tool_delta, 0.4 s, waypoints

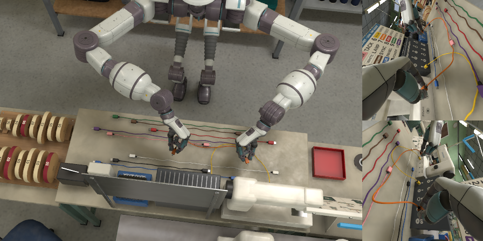R -7 1626 610, -23 82 -53, 86 -9 -50, 2, tips 20 41 153, 25 72 155, 9 56 79. L 323 1633 571, 10 81 -57, 95 8 29, 2, tips 20 -42 153, 24 -72 155, 9 -56 79. Base. Camera 1757, 1 91 42, 100 -1 0

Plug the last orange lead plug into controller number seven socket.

R523595507483503476498t503515496i502485495m500500501 L471533529517504524498t502485495i502515495m500500500 B500500500
